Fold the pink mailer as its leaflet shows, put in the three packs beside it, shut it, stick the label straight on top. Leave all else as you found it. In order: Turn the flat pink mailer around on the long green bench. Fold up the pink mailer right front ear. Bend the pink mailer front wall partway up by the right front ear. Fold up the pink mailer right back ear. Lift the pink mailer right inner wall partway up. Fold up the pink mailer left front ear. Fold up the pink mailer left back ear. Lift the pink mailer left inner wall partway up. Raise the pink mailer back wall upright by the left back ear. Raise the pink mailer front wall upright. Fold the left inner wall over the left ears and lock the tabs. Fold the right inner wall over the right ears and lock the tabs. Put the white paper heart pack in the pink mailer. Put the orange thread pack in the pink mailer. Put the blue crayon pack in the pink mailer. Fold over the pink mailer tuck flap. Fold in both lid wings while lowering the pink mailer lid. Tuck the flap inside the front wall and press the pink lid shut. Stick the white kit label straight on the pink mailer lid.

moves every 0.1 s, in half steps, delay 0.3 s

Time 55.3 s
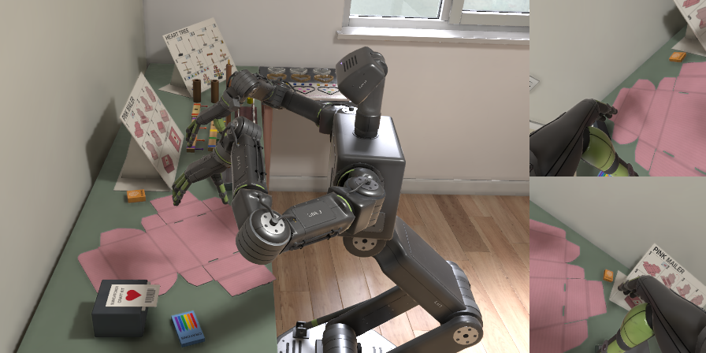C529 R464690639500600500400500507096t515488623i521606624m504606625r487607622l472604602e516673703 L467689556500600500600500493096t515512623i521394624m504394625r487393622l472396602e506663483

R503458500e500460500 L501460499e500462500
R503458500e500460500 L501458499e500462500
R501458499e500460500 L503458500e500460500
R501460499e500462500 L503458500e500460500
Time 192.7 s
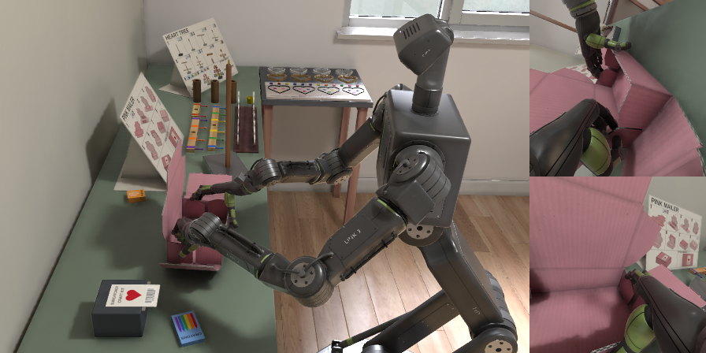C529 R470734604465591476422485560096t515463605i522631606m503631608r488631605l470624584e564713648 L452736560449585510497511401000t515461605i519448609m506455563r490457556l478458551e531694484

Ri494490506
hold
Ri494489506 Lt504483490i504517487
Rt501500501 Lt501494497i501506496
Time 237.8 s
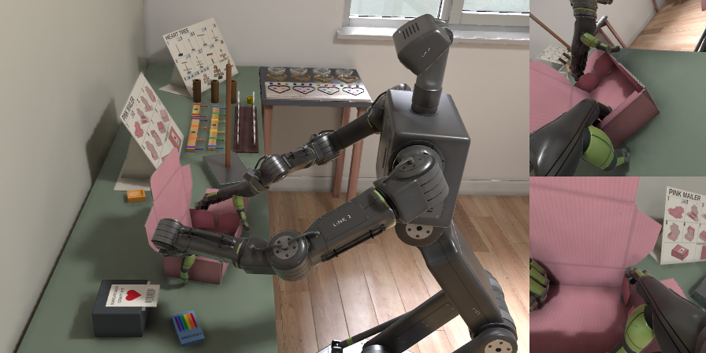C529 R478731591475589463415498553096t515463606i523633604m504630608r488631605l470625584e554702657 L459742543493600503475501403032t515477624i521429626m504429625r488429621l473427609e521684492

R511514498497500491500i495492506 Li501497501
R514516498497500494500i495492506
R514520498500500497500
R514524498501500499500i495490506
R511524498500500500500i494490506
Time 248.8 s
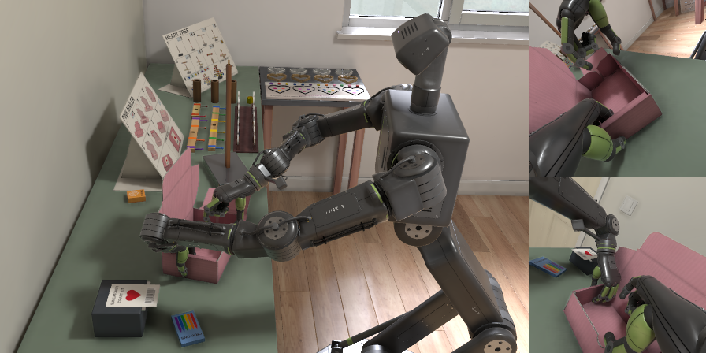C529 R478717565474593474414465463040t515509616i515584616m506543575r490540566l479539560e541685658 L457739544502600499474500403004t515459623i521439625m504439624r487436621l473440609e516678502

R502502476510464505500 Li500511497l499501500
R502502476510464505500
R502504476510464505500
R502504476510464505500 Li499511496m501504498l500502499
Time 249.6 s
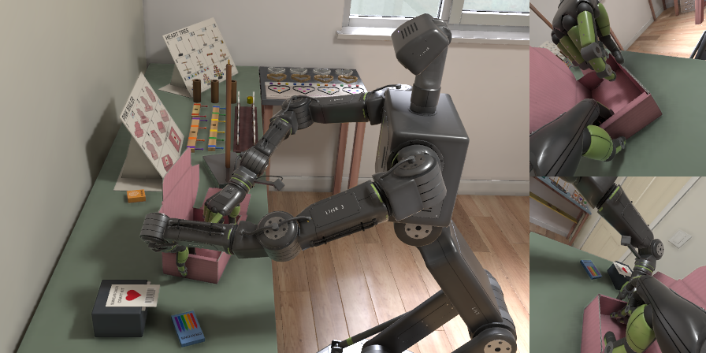C529 R478719555481595476449469420040t515509616i515584616m506543575r490540566l479539560e530665653 L457739544502600499474500403004t515459623i521440626m504439623r487436621l472441609e516678502

R489534461503478503500
R488546464501488501500
R491548478
R495536491
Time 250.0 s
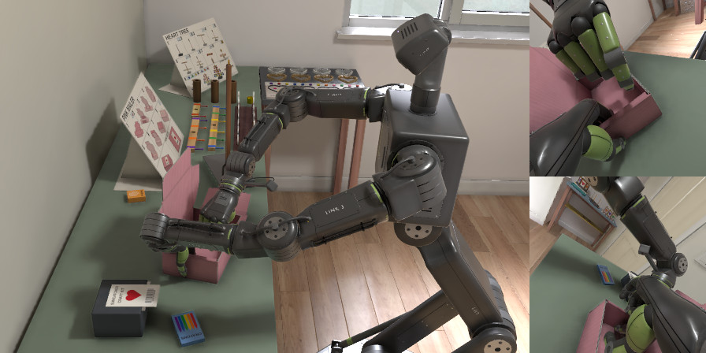C529 R476722548484596477471473408040t515509616i515584616m506543575r490540566l479539560e527664643 L457739544502600499474500403004t515459623i521440625m505439623r487436621l472441609e516678502

R500522500e502514490
R503512503
R505514506
R504518507 L504498502
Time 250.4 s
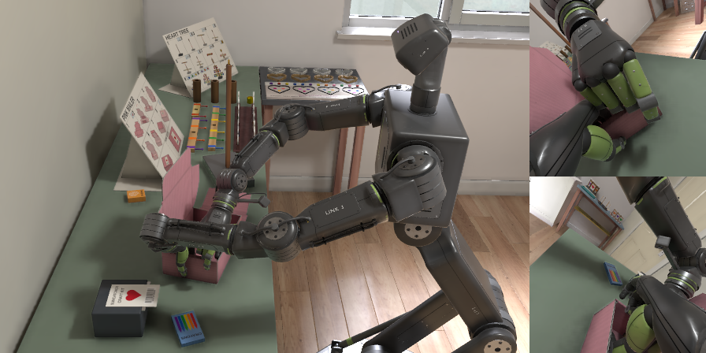C529 R474732544484596477474473407040t515509616i515584616m506543574r490540566l479539560e527671637 L457739544502600499474500403004t515459623i521440625m505439623r487436621l472441609e516679502

R504522507
R504526507
R504528507 Lt501487495l502502500
R505532509
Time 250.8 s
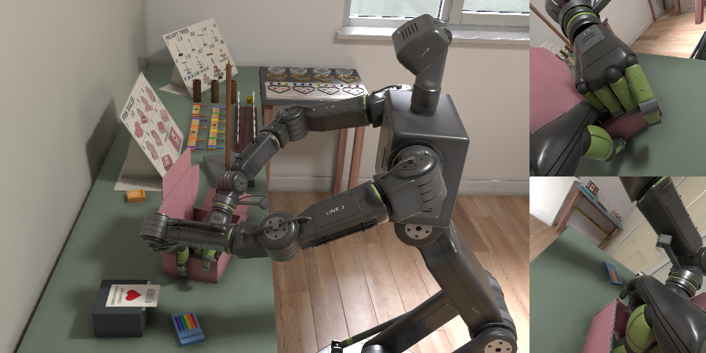C529 R474732544483596476474472407040t515509616i515584616m506544572r490540566l479539560e527672637 L457739544502600499474500403004t515459623i521440625m505439623r487436621l472441609e516679502

R505534509m500499505
R505538509 L503500500
R505540509m500498507
R507542510 L501502501
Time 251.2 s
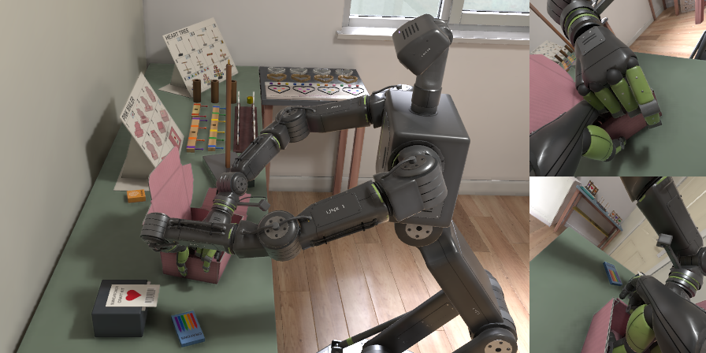C529 R473732544483595476474472408040t515509616i515584616m506544570r490540566l479539560e527673637 L457739544502600499474500403004t515459623i521440625m505439623r487436621l473441609e516678502

Rm500499508
R505542509506498495500
Rm499499509
hold
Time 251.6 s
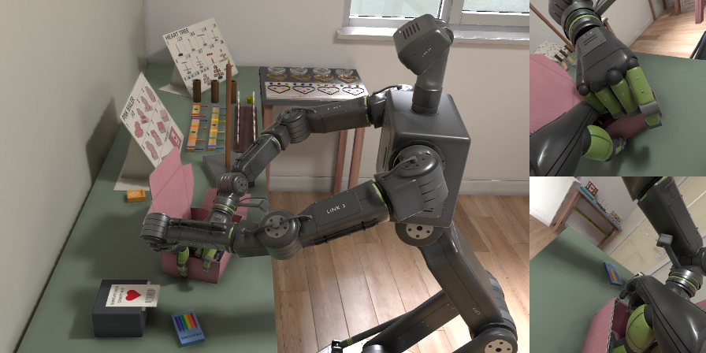C529 R473733544482595475475471408040t515509616i515584616m506544570r490540566l479539560e528673637 L457740544502600499474499403004t515459623i521440625m505439623r487436621l473441609e516678503

Rm499499510
Rm500500509
Rm500500510
Lt503487496l500502499
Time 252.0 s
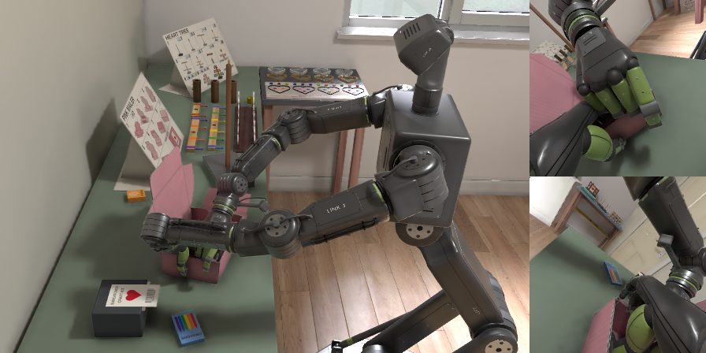C529 R473733544482595475475471407040t515509616i515584616m506543571r490540566l479539560e528674637 L457740544502600499474499403004t515459623i521440625m505439623r487436621l473441609e516678503

Rm500500510 L501500501
Rm500501510
hold
hold
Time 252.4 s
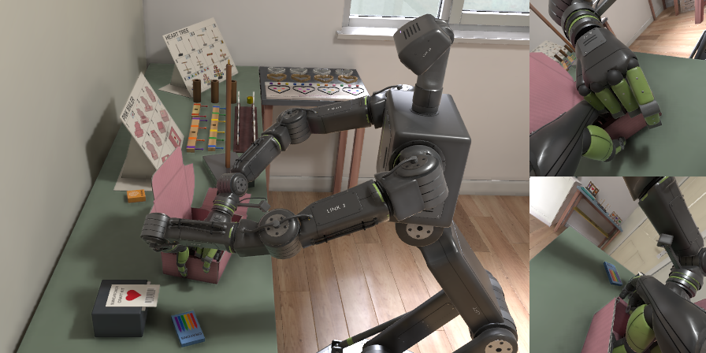C529 R473733544482595475475471407039t515509616i515584616m506542572r490540566l479539560e528674637 L457740544502600499474499403004t515459623i521440625m505440623r487436621l473441609e516678503

Rm500501509
Lt502490496i500508497m500503499l501501500
L501500504t501497499i500502499m500501500l500501500
R505540509 L501500507t500501500i500499500m500499500r500499500l500499500
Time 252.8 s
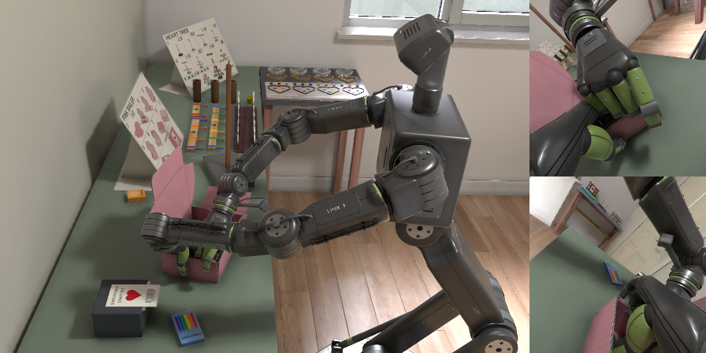C529 R473733544482595475475471407039t515509616i515584616m506543574r490540566l479539560e528674637 L457740544502600499474499403005t514460624i521440625m505440623r487436621l472442609e516678503

L501500510t500503500i500496500m500496500r500496500l500497500
L501500513t500505500i500494500m500493500r500494500l500492500
L500500514t501514499i500490500m500489501r500491501l499488501
R505536506 L500500514t501514499i500493500m500494501r500495501l500490500
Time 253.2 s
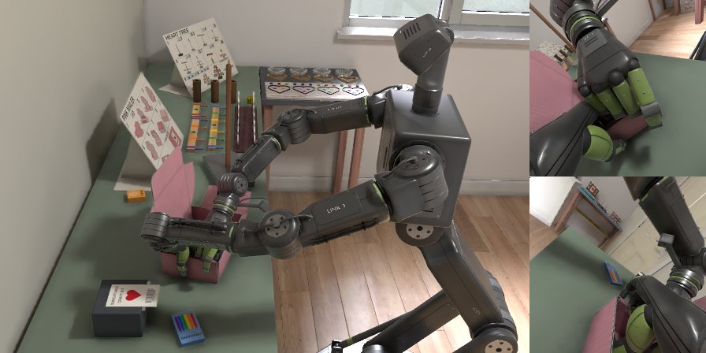C529 R473733544482595475475471407040t515509616i515584616m507543574r490540566l479539560e528674637 L457739544502600499474499403008t514463624i521440625m505440623r487435621l473442609e516678503

R504526504m499500508 L498498510t501513499m500497501r500500501l500493500
R503508506m499500507 L498498504500498500500t501505500r500502500
R505478511 L499498501t500499501m499500501l500498500
R512446522503502497500m500499504e492452529 Lt500496501
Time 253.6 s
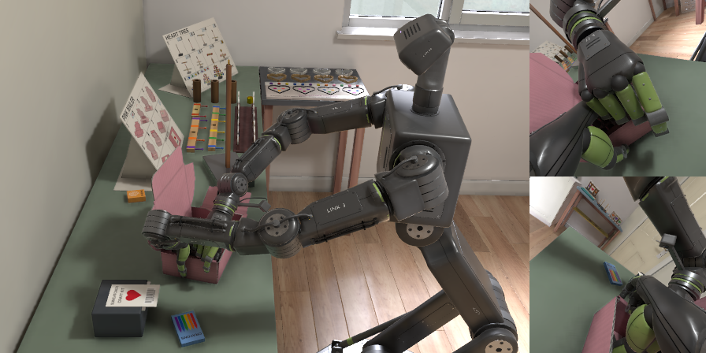C529 R474733544482595475475471407040t515509616i515584616m506543575r490540566l479539560e528673637 L458739547502600499474500403032t515477624i521430625m505430624r487427622l472430609e516678504

R516422543501504499500m500500498e498430557
R519424570501504501500m501500495
R514442591503504503500
R508458602503506503500m500501495
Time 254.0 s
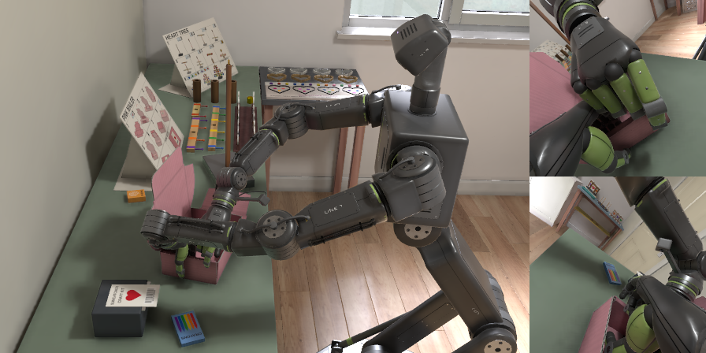C529 R474725547484596477474474407039t515509616i515584616m506542582r490540566l479539560e527664644 L457739547503600499475500403033t515478625i521430625m504430625r487429621l473427609e516679503

R505466605503508503500e537476580
R502468599503506503500e539480571
R503474579503504503500e534488553
R505482555501504501500
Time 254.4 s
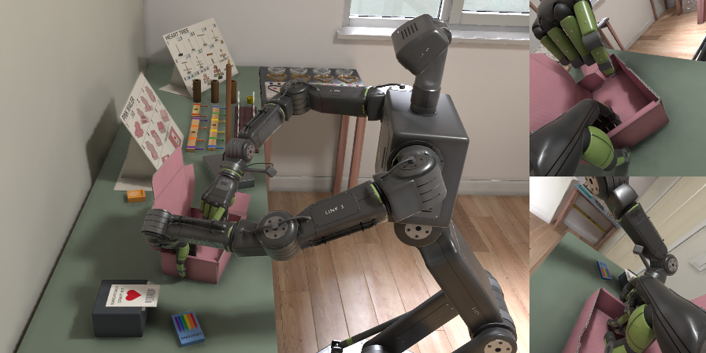C529 R477714567481596480470475408040t515509616i515584616m506543575r490540566l479539560e533656662 L457739547503600499475500403032t515477625i521430625m504430625r487429621l473427609e516679503

R503490527
hold
R501498499501500499500
hold
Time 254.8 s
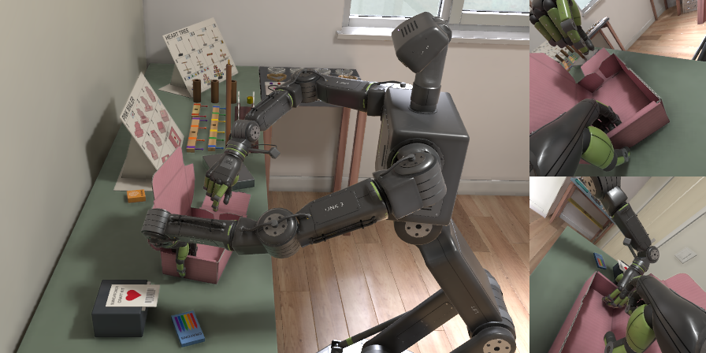C529 R477709583478596481468475409040t515509616i515584616m506544574r490540566l479539560e540654672 L457739547503600499475500403032t515477625i521430625m504430625r487429621l473427609e516678504

hold
hold
hold
L504498499
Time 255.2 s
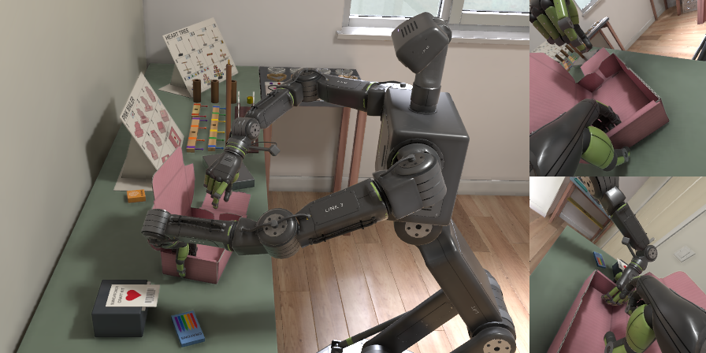C529 R477709583479596482467476409040t515509616i515584616m506544574r490540566l479539560e539653671 L457739547503600499475500403032t515477625i521430625m504430625r487429621l473427609e516678504

R504498499
L504498499
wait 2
Ri500500501
Rt500498502i500504504m500500505r500500502
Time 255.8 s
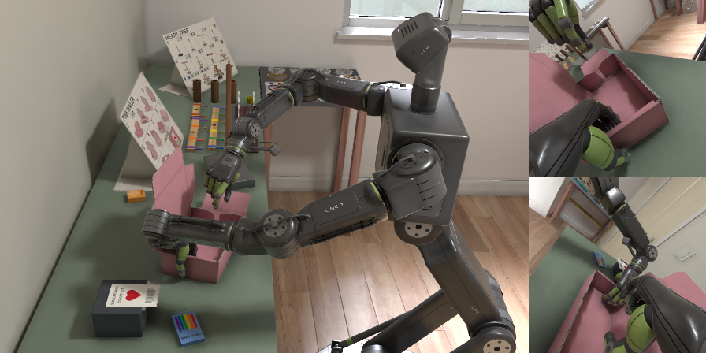C529 R477709583479596482467476409040t515509616i515584616m506544574r490540566l479539560e539653671 L457739547503600499475500403032t515477625i521430625m504430625r487429621l473427609e516678503

Rt502491507i502511508m499504523r500497513l501498505
Rt500484508i504515508m498528544r497513542l500502528
Rt499482505i505516504m499551545r495547553l496528547
Rt499489501i503509500m499557527r497561541l492562537
Rt501494499i502504499r498553516l492559517
Rt500498500m500518500r502527500l497535498
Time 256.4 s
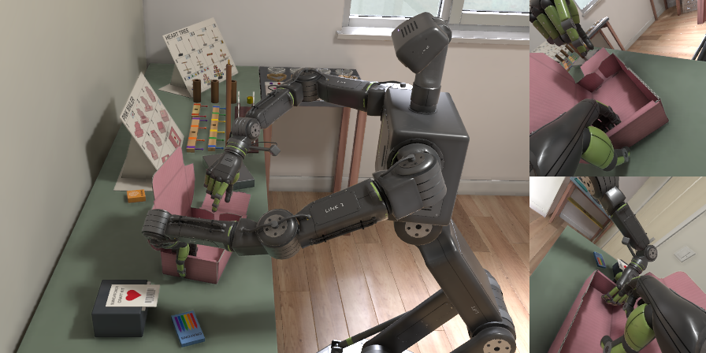C529 R477709583479596482467476409066t516497623i518599625m505556609r490541594l480536577e539653671 L457739547503600499475500403032t515477625i521430625m504430625r487429621l473427609e516678503

Rt500498500i501501500m500506499r501512498l500513495
Rl500507496
Rl500504498
R503498509t500510501i500484501m500490500r500489500l500495503 Lt500494500i500504500m500505500r500505500l500505500
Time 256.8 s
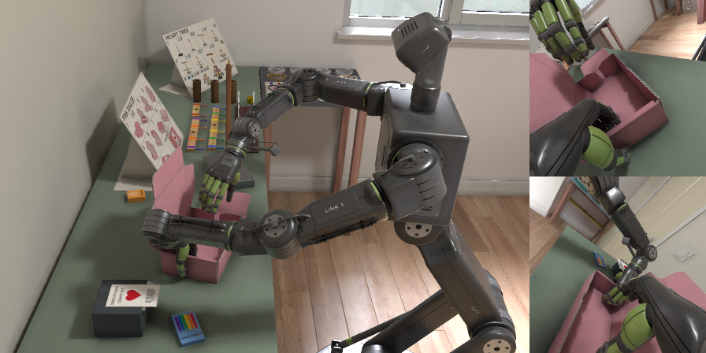C529 R477709583479596482467476409096t515488623i520605624m504605626r487603623l472597606e539653671 L457739547503600499475500403032t515477625i521430625m504430625r487429621l473427609e516678503

R503498530t500516501m500488500 L503496497
R505498553501502501500t500515501i500487500m500488500r500489500 L503494497t500494500i500504500m500505500r500505500l500505500
R506498574503502500500t500512500i500489500m500488500r500489500l500491504 L502494496t500494500i500504500m500505500r500505500l500505500
R507498587t499513500i500487500m500488500r500489500l500490503 L503494494t500495500i500504500m500505500r500505500l500505500
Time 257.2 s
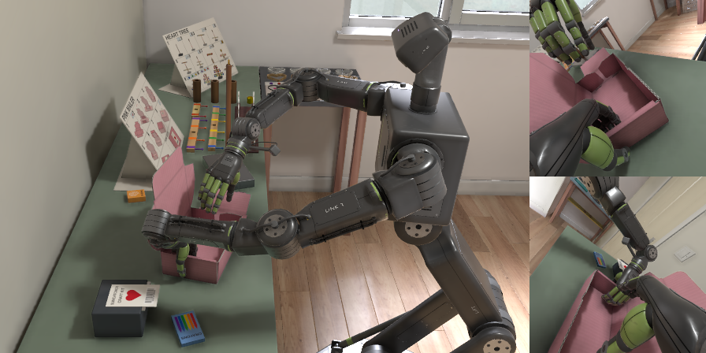C529 R477709584479596482467476409091t515493624i521597626m504601625r488600622l472600605e541654673 L457739547503600499475500403027t515475625i521432625m504432625r487432622l472430609e516678503

R505498591503500500500t499513500i500488500m500488500r500489500l500489502e545508543 L503494494t500495500i500504500m500505500r500505500l500505500
R505498591t500505500i500495500m500489500r500489500l500488500e544504538 L503494494t500494500i500504500m500505500r500505500l500505500
R505498591503500500500t500503500i500497500m500495500r500495500l500496500e544502535 L502494493t500494500i500504500m500505500r500505500l500505500
R507498589503502500500t500502500m500496500r500495500l500496500 L502494493t500494500i500505500m500505500r500505500l500505500
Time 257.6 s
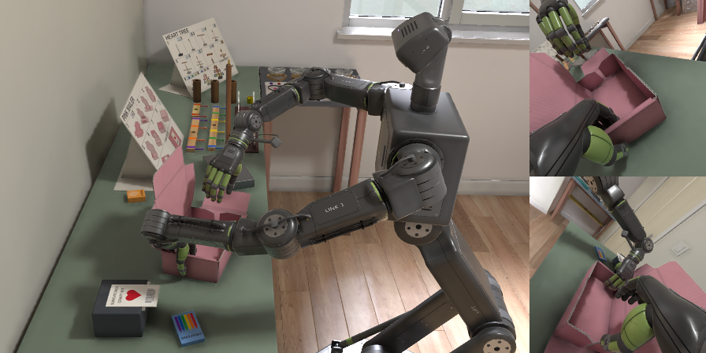C529 R478709601478596484466477409058t515510624i521581625m504586625r488586622l472588609e550656682 L457739546502600499475500403015t515468625i521437625m504438625r487438622l472436609e516678503

R506498588504502499500t500505500i500496500m500500499 L503496494t500499499i500505500m500501499r500505500l500505500
R504498589t500502500i501500500m500498500 Li500505500r500505500l500505500
R506500588503500500500t501507499i500496500m500497500 Lt500491497i500502499m501503499r500501500l500504500
R506508585504502502500t500499500i500502500m500499501 Lt501478493i499506497m501506498r500502499
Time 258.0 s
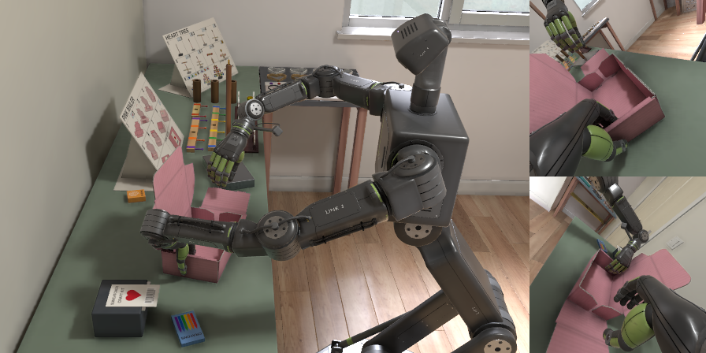C529 R480709621478596486466479408047t515516624i521576625m504578625r488578622l472581609e560656690 L457738545503600499475500403007t515464625i521442625m503443626r487443622l472442609e516678502

R506528577506502500500t500499500 Lt503468488i499510495m501508497r501504498
R506550560e508512503 Lt503468486i499514494m500509496
R503570535503502500500i500501500 Lt502471487i499516494
R502574517506502500500 Li499517493m500510496
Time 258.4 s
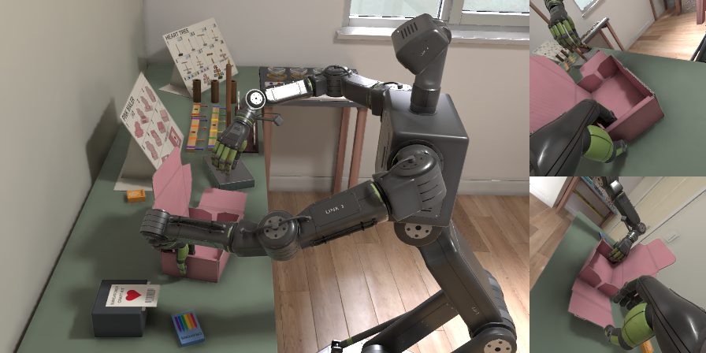C529 R481711640478597488465481408041t515520624i521575625m504576625r488577622l472579609e567658693 L457738545503600499475500403004t516462625i521442625m504444625r487445622l472446609e516678502

R504562507
R503538503
hold
R503500497
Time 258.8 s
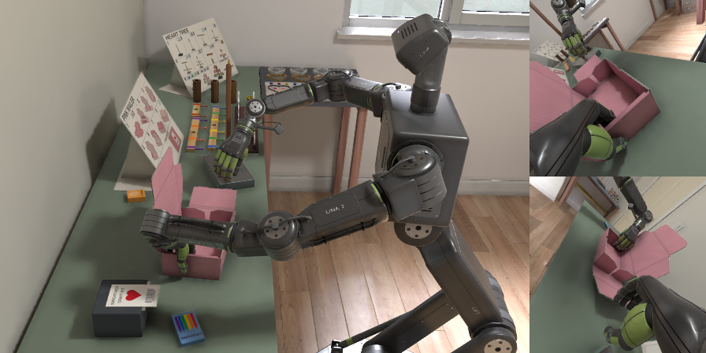C529 R481726648478597491464484408044t515518624i521577625m504576626r488577622l472579609e567663692 L457738545503600499475500403003t516461625i521441626m503444625r488446622l472446609e516678502

hold
hold
hold
hold
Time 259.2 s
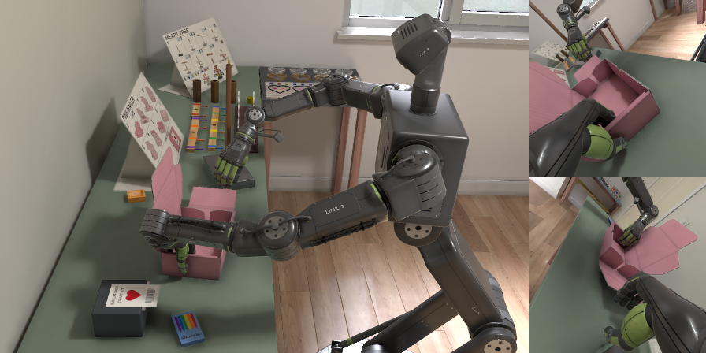C529 R482729648478597492464484408044t515518624i521577625m504576626r488577622l472579609e567664692 L457738545503600499475500403003t516461625i522442625m503444626r488446622l472446609e516678502

R500496497
hold
L502498496
hold
L501496499
R500498497500502500500t500502500i500497500m500497500r500497500l500497500 L503496500
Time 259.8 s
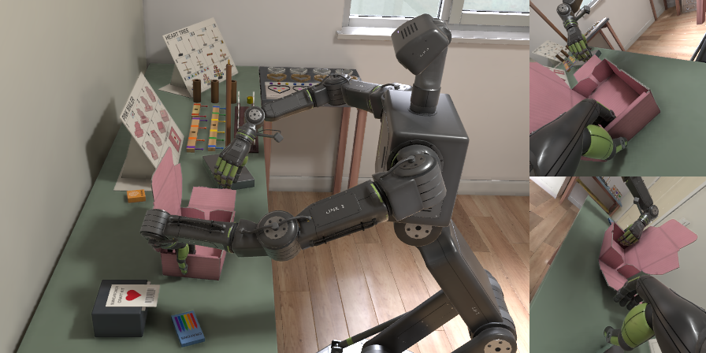C529 R481729648478597492464484408044t515518624i521577625m504576626r488577622l472579609e567664692 L457738545503600499475500403003t516461625i522442625m503444626r488446622l472446609e516678502

R494504497500508500500t500507499m500498499 Lt500472487m501510495r500503499
R486510500500516500500t500502500m500497500l500497500
R476518501500524500500t501509499i500496499m500497499
R466522499500532500500t500498500i500499500m500499500
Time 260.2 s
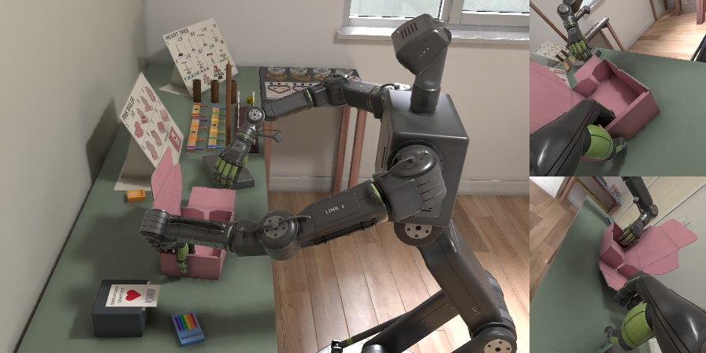C529 R480730648478597493460484410038t515521624i521574625m504574625r488574622l472577609e567664692 L457738545503600499475500403003t516461625i522442625m503444625r487446622l472446609e516678502

R465526497500534500500
R465524495501534501500e476494486
R475516485497524506500i500501500e478496488
R487502471491512508500e490508493
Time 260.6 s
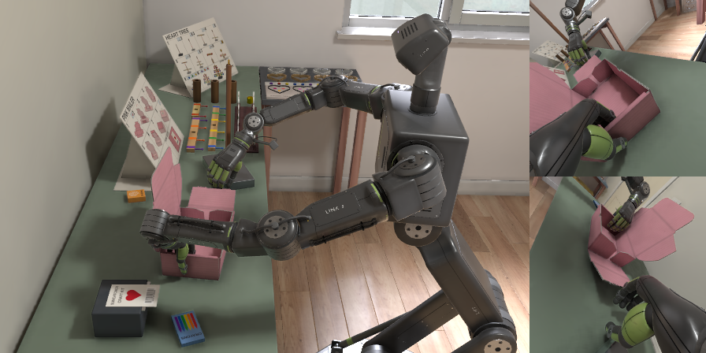C529 R474735649477597497443484419036t515522624i521573625m504573625r488574622l472576609e564666690 L457738545503600499475500403003t516461625i522442625m503444625r487446622l472446609e516678502

R495490466484504512500e506524497
R498482463481498518500
R499480460478496520500
R499480460477496519500i501502500
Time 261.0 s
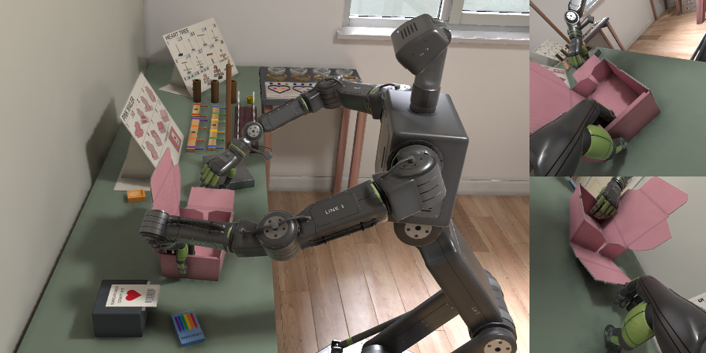C529 R469736644471596493435475428037t515520624i520571625m504573625r488574622l472576609e562667689 L457738544503600499475499403003t516462625i522442625m503445625r487447622l472446609e516678502

R499478458478496518500
R500478453481494518500i502502500
R497476450482488516500i501501501
R496472452485484514500i501501501m500501501l500501500
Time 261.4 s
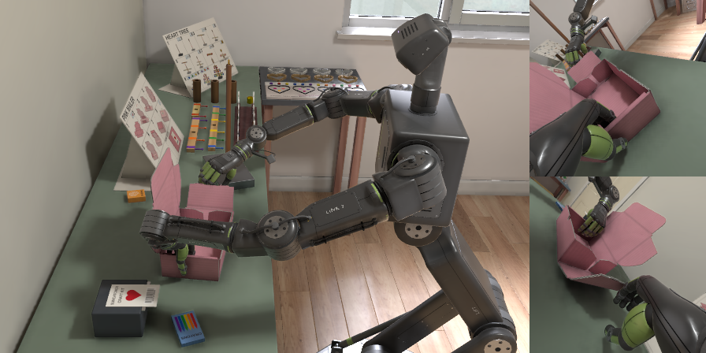C529 R468731636459588477441455433038t515520624i521573625m504573625r488574622l472576609e567677688 L457738544503600499475499403003t516462625i522442625m503445625r487447622l472446609e516678502

R495470453491478508500m500501500
R492472453496472504500t500497501i500503500m500503500r500503500l500503500
R490474454499468501500e451496471 Lt499471487i498515494m502510495
R493482454500468500500e449492469
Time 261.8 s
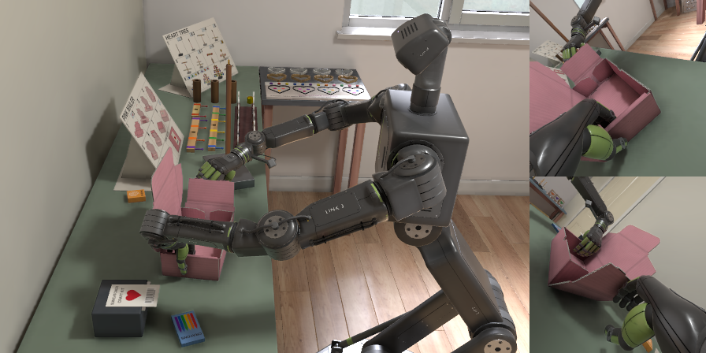C529 R466726625454581463454443432039t515520624i522575626m504574626r488574622l472576609e567685684 L457738545503600499475500403003t516462625i522442625m503445625r487447622l472446609e516678502

R492486456500472500500
R492490453500474500500i499501500
R493492463500478500500
R497492473500484500500
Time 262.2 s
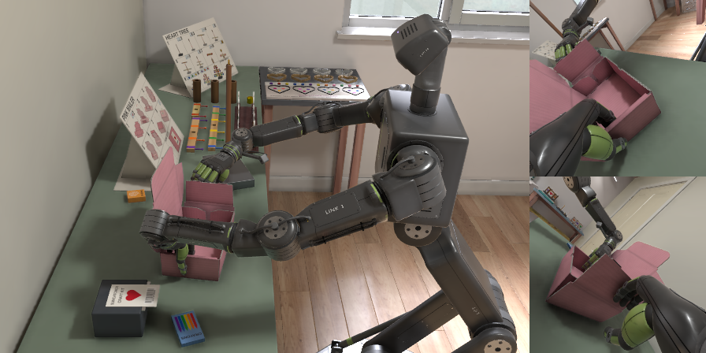C529 R464723615463580453470442424044t515517625i521576626m504576625r488577622l472579609e557684677 L457738545503600499475500403003t516462625i520443625m505445625r487446622l472446609e516678502

R499494484
R502496493501498501500i501504500
hold
Ri501506500
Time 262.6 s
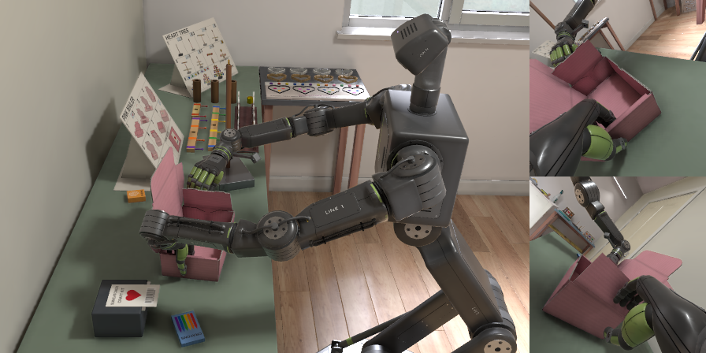C529 R463721610469580449480442421043t515517625i520573625m504576625r488577622l472579609e551684672 L456738544503600499475500403003t516462625i520443625m505445625r487447622l472446609e516678502

R502500496i501506500 Lt499472488i500514495
R502502487i500507500 Lt499473489i500513495m499509495
R501502477i500508501m500501500 Lt498474489i500512495
R498508466506500497500 Lt498475489i500511495
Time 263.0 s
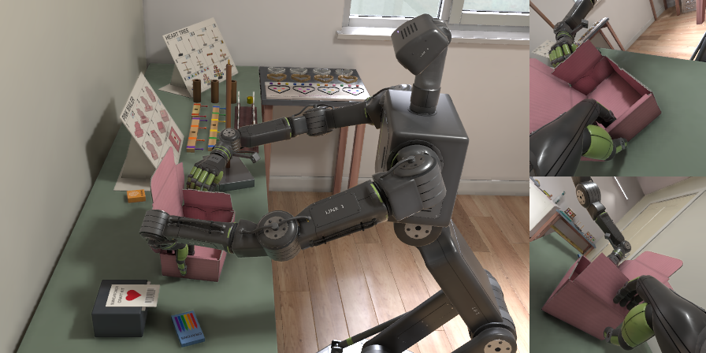C529 R463721609469580449480442421043t515517625i521574625m504576625r488577622l472579609e550684672 L457738544503600499475499403003t516462625i520443625m505445625r487447622l472446609e516678502

R497512459511496495500t500498499i501512501m500502500r500502500l500502500 Lt499475490m501508496
R493514457521494494500t500498500i501511501m500502500 Li500510496
R491514462529492492500t500497500i501508500r500503500l500503500 L503496503t499476490
R492514471533494491500e454454472 L503496500
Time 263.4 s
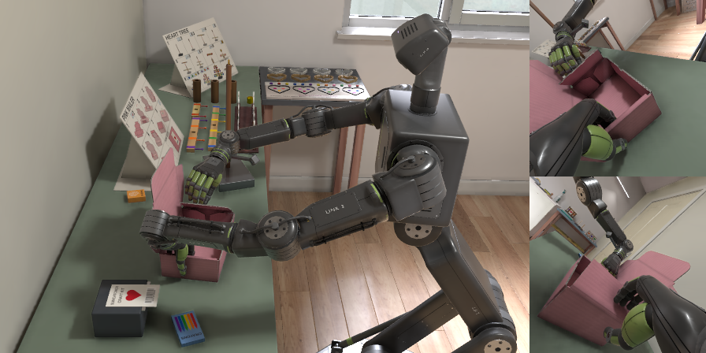C529 R462723603472584453481447417048t515517624i521581625m504578625r488578622l472580609e548684669 L457738544503600499475499403003t515463625i521443625m504445625r487447622l472446609e516678502

R496516481536496491500i500497500e460454475 Lt498477491
R499516487537496493500i500494500m500502501e466460472
R500518489534496493500t500502500i500495500m500499501r500498500l501498500e467466468 L504496499
R502518496529498492500t500501500i500495500m500500501
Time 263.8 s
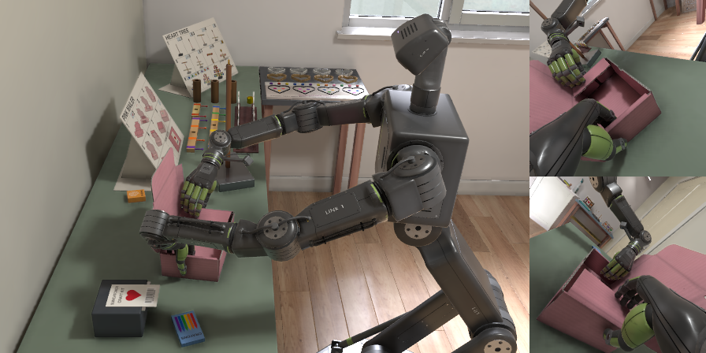C529 R460727598479593471481467407053t515514625i521586625m504578625r488580622l472582609e539675663 L456738544503600499475500403003t515462625i522443625m504445625r487447622l472446609e516678502

R501520499523500492500t501504500i500499500m500499500r500495500l500495500
R501520501517500492500t501508499i499497500m500498499
R501518504513498493500
R504516504509498495500
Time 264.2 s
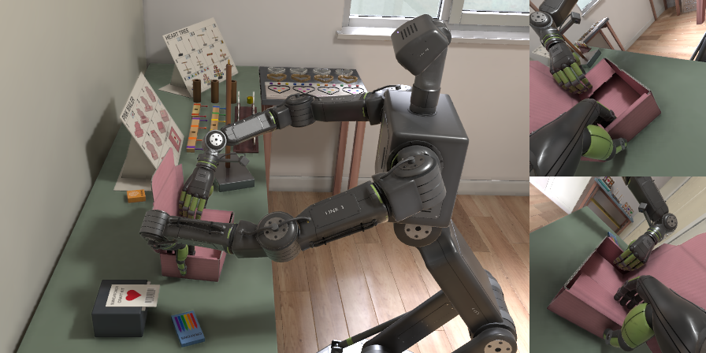C529 R460732598486599493482490402048t515516625i521579625m504579626r488577622l472578609e534670658 L457738544503600499475500403004t515462625i522443625m504445625r487447622l472446609e516678501

R504514504t500505500i500497500m500496500r500497500l500497500
R504510504501498499500t500504500i500497500
R504508504i500496500m500496500r500497500
R504506504500498497500t500504499i500496499m500496500r500498499l500497500
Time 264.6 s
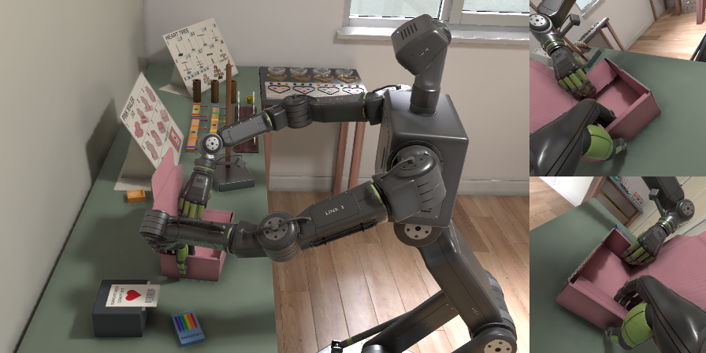C529 R460735599489599498482496402041t515521624i520577625m504577625r488574622l472576609e532669655 L457738544503600499475500403004t515462625i522443625m504445625r487447622l472446609e516678501

R505508506500498497500t500505499
R504508507501496499500i500497500m500497500r500498500l501497500
R503506506501496499500t500504500r500499500
R503502503501496499500t500504499i500497500m500498500l500498500
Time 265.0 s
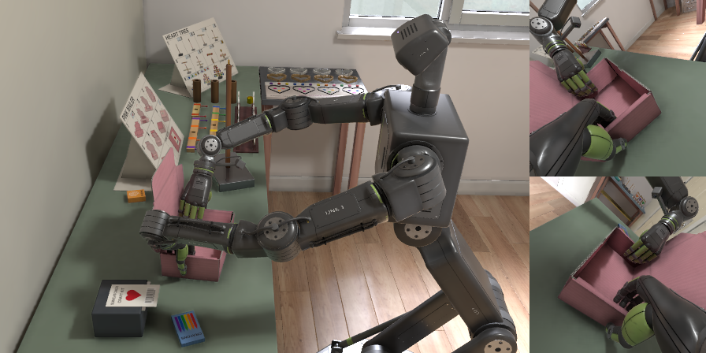C529 R460736600491600498484496401033t515525624i520573625m504572625r488571621l472572609e532670654 L457738544503600499475500403004t515462625i522443625m504445625r487447622l472446609e516678501

R504502504501496499500t500506499i500496499m500497500r500499500l500498500
R504502504503498497500t500506499i500495499m500496500l500498500
R504502504504498499500t500506499l500498500
R503502503503496500500t501507499i500495500m500496500r500499500l500498500
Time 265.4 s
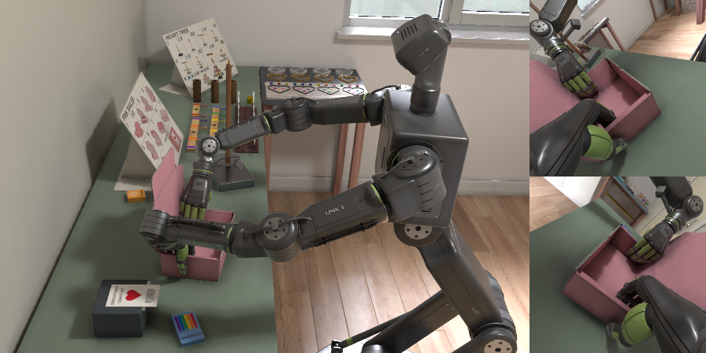C529 R460737601492600499487498401027t516529623i520571625m504570625r488570621l472570609e531671652 L457738544503600499475500403004t515462625i522443625m504445625r487447622l472446609e516678501

R504502504t501508498i500494499m500495499r500498500l500498500
Rt500509498i500493499
Rt500511497i500492498m500494498r500498500l500498500
Rt500511497i500492499r500498500
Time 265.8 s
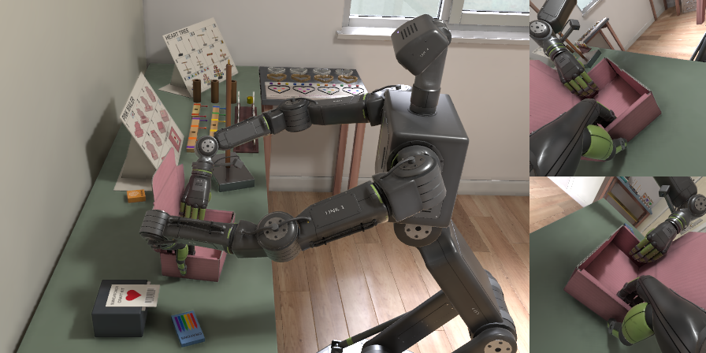C529 R461738601493600500489499401023t516531623i520570625m504569625r488569621l472568609e531671651 L457738544503600499475500403004t515462625i522442625m504445625r487446622l472446609e516678501

Rt501513496i500491498m501493499
Rt501514496i500490498r500498499
Rt501515495r500497499l500499500
R503502503501500499500t501516495i500490498m500493498 Lt499482493i499509497m501507496r501502499
Lt499493498i500503499m500503499r500501500
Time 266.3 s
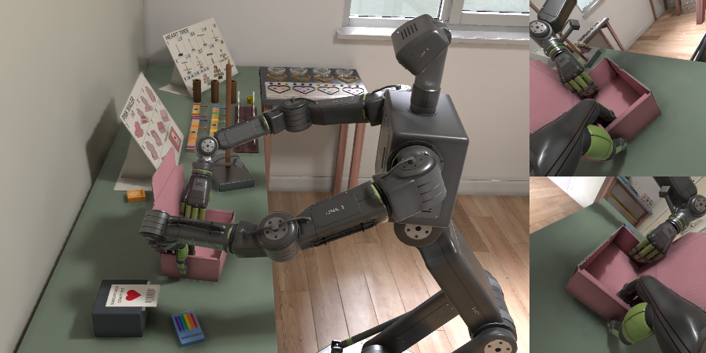C529 R461738601493600500489499401021t516532623i520568625m504568625r488567621l472566609e531671651 L457738544503600499475500403004t515462625i522442625m504445625r487446622l472446609e516678501

Lt500501500i500499500m500499500r500499500l500499500
Lt500503500i500497500m500497500r500497500l500497500
Lt500505500i500496500m500495500r500495500l500494500
Lt499515499i500486500m500486500r500490499l500485500
